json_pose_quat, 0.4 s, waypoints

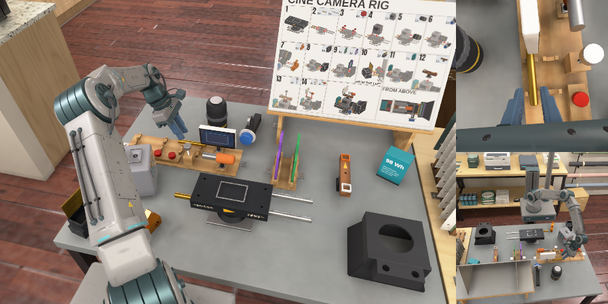R 654 162 62, 0 -41 -91, -100 1 -1, 24. Base. Camera -112 -196 795, 68 18 -71, 23 -97 -2
{"arm": {"position": [0.654, 0.162, 0.062], "rotation": [0.145, 0.689, -0.694, 0.148], "gripper": 0.024}, "base": [0.000, 0.000, 0.000]}

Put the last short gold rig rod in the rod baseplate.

{"arm": {"position": [0.654, 0.147, 0.025], "rotation": [0.144, 0.692, -0.691, 0.149]}}
